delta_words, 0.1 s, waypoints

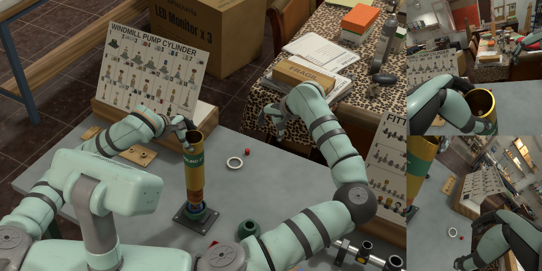R 176 892 949, 0 100 0, -57 0 82, 60, tips 13 3 104, 20 76 105, 5 75 105. L -42 867 889, 53 84 -4, -6 0 -100, 50, tips 13 -8 104, 20 -70 105, 5 -70 105. Base. Camera 1214, -1 69 72, 100 1 0

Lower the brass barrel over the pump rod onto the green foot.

R up 1 near 1 open 1t500500500i501501500m500500500 L left 2 down 2 away 2 tipaway 0 close 15t502471494i499514498m499514497 B500499500
